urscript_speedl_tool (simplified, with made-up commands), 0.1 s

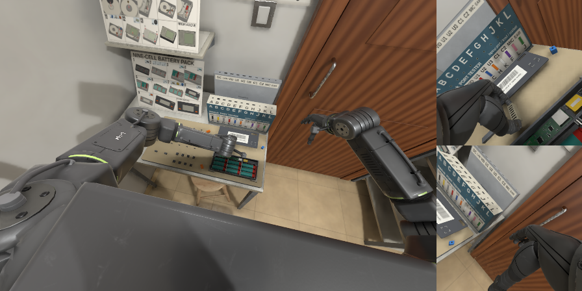R 355 481 341, 0 100 0, 7 0 100, 81, tips 13 -10 103, 18 89 104, 3 89 105, -11 90 102, -24 88 86. L 68 665 368, 0 100 0, -29 0 -96, 18, tips 13 -17 104, 13 -60 105, 6 -36 57, -8 -34 52, -17 -33 47. Base. Head 12 60. Camera 696, 0 87 50, 100 0 0

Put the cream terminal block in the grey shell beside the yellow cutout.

right: speedl(in_tool([0.000, 0.000, 0.000, 0.00, 0.00, 0.00]), a=5)
right: rq_move(0)
right: set_thumb([0.000, 0.000, 0.000])
right: set_index([0.000, 0.000, 0.000])
right: set_middle([0.000, 0.000, 0.000])
right: set_ring([0.000, 0.000, 0.000])
right: set_little([0.000, 0.000, 0.000])
left: speedl(in_tool([0.001, 0.001, -0.071, -0.07, 0.01, 0.00]), a=5)
left: rq_move(246)
left: set_thumb([0.000, 0.000, 0.000])
left: set_index([0.000, 0.000, 0.000])
left: set_middle([0.000, 0.000, -0.010])
left: set_ring([0.000, 0.000, -0.010])
left: set_little([0.000, 0.000, 0.000])
set_base([0.000, 0.000, 0.00])
set_head([0.00, 0.00])
